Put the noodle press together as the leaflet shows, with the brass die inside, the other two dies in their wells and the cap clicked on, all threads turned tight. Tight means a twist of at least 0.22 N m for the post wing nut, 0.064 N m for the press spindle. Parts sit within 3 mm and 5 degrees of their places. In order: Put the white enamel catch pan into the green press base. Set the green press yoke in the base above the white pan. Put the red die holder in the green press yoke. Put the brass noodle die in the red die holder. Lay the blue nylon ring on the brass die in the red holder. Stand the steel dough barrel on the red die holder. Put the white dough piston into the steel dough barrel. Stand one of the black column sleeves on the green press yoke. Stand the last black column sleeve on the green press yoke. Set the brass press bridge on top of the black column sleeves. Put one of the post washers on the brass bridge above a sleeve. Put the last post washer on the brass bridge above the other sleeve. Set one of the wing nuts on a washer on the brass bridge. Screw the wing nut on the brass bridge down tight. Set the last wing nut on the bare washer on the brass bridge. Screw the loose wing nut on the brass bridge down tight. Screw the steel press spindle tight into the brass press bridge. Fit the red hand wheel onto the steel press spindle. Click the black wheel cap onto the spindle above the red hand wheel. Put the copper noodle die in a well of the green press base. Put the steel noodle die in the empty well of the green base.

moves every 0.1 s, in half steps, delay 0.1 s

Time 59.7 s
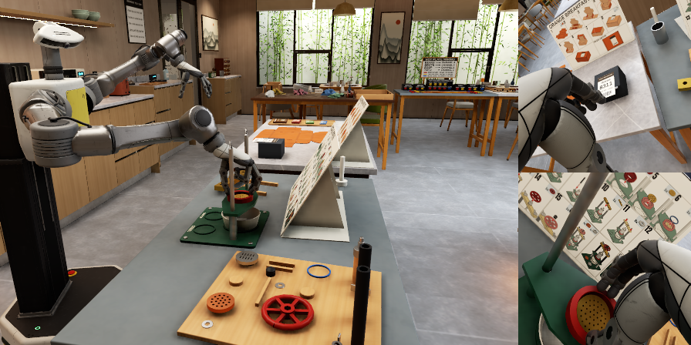C517 R487593512502600500600498506051t513516634i526583636m507584636r489547560e380548470 L431540675500600500401500487104t509510633i525388635m506387635r489387631e361501746

Rt499494500i500507500m500507500r500499506
Rt499495500r500499506
Ri500504500r500499506
Rr500498505
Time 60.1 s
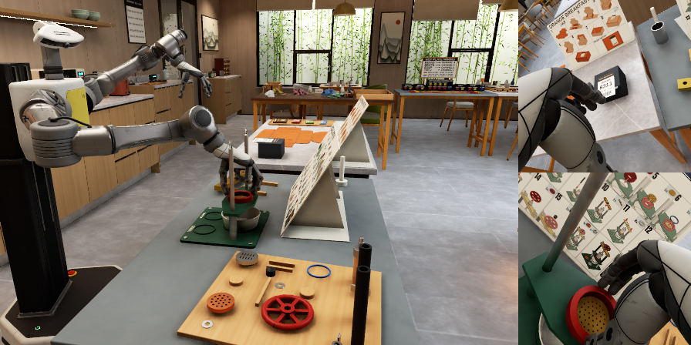C517 R487593512502600500600498506063t512511634i526590636m507590636r489545567e380548470 L431540675500600500401500487104t509510633i525388635m506387635r489387631e361501746

R498486500
R500462500r500499502
R514438497500504500500
R535420492500508500500
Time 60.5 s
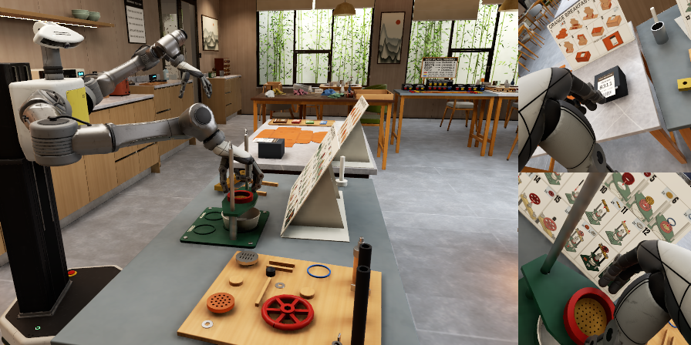C517 R487588511502600500600498506065t512510634i526591636m507591636r489543571e381545471 L431540675500600500401500487104t509510633i525388635m506387635r489387631e361501746

R555418482500510500500
R568422471500512500500
R569438455498514500500e561480548
R560460440498514500500e551484543
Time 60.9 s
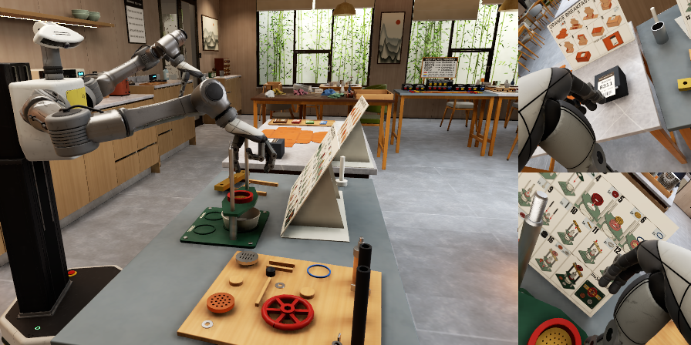C517 R502571505501600500600499497065t512510634i526591636m507591636r489543571e393541479 L431540675500600500401500487104t509510633i525388635m506387635r489387631e361501746

R541482421498516500500e530488528
R515504403498516498500
R491510392498516498500
R470508390498516498500
